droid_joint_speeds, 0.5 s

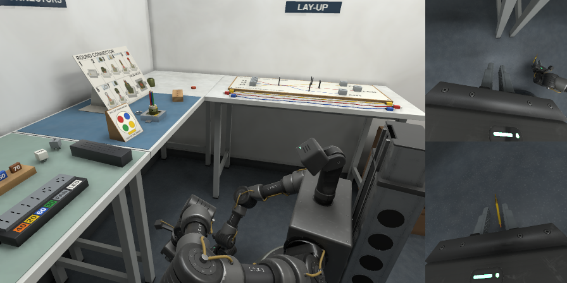R joints 61 -1 -129 67 -46 -62 2, 562 -117 55, 71 -23 -66, -31 -95 0, 27. L joints 136 47 -121 130 -67 3 -16, 494 300 525, 41 -4 -91, -10 -100 0, 13. Torso joints 150. Base. Camera 100 792 1292, 39 -80 -45, -90 -44 1

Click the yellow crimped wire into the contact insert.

[-0.12, -0.03, -0.05, -0.22, 0.27, 0.06, -0.23, 0.75, 0.00, 0.00, 0.00, 0.00, 0.00, 0.00, 0.00, 0.88, 0.001, 0.000, 0.000, 0.000]
